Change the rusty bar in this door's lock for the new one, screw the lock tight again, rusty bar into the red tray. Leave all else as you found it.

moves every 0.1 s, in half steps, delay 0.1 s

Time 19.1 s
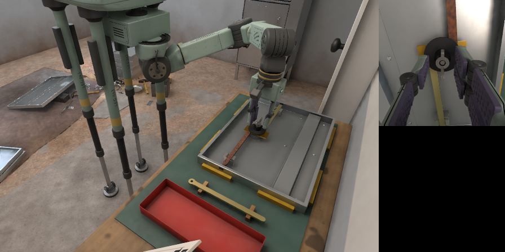C538 R555614404500600500424500565034e551573492

hold
R498500500500500500466
hold
hold
hold
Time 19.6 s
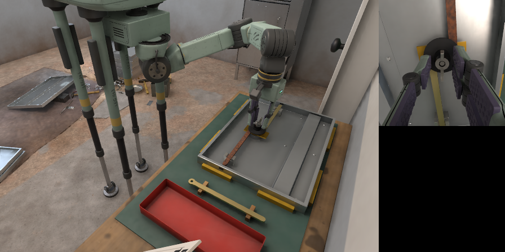C538 R555614404500600500424500565021e551573492

hold
hold
hold
hold
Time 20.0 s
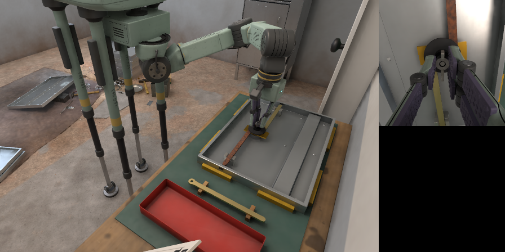C538 R555614404500600500424500565016e551573492

hold
hold
R500500500500468500500
R500498500500434500500
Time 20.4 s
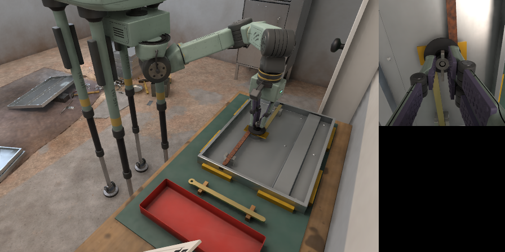C538 R555614404500600500420500560015e551573492

R500498500500416500500
R502496502500422500500
R502498502500448500500
hold
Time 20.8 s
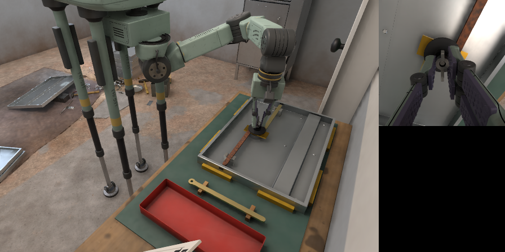C538 R555614405500600500401500515015e549568493

hold
hold
R500490500
R500480502
R500472514
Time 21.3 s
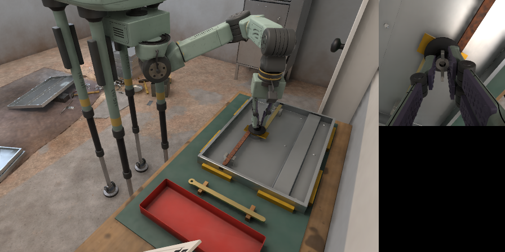C538 R555613405500600500401500511015e549567493

R502474531
R507484555
R508496574
R507514571
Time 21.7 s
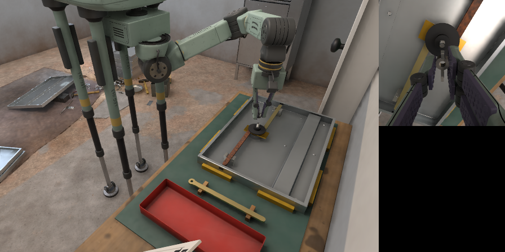C538 R556608413501600500401501511015e546566502

R506530559
R503546537
R503554521
R501554508
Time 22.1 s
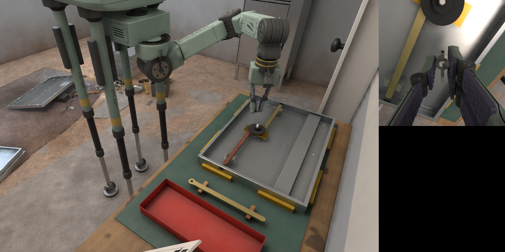C538 R557615423500600500401500511015e544572511

R502548502
R500536500
R500522500500500500515
R500510500
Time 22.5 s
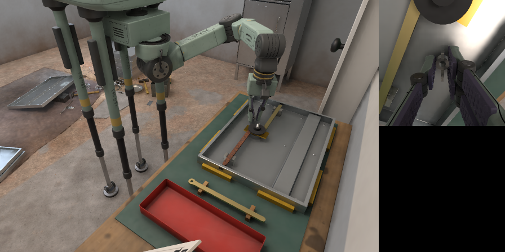C538 R557624424500600500401500511015e545575512

hold
hold
hold
hold
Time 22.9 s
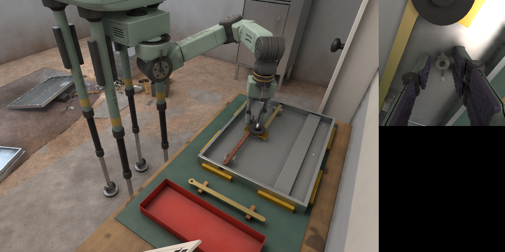C538 R557625424500600500401500511030e545575512

R500488500500500500510
R500476500
R500456500
R498444498
R496446483500506500500
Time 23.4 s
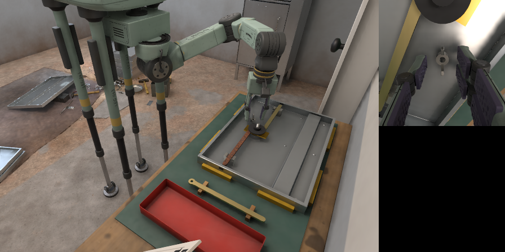C538 R557620424500600500401500511040e544573512

R497456465500514500500
R493472443500522500500
R493484430500524500500
R492494434500524500500
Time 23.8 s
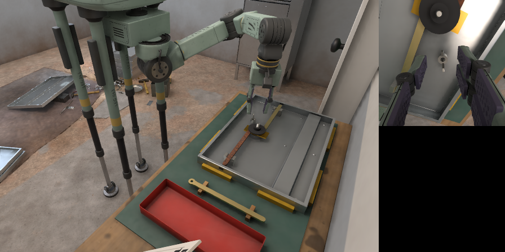C538 R556610415500600500402500522040e547568501

R495498447500520500500
R495500463498514500500
R497502477498508500500
R499502490
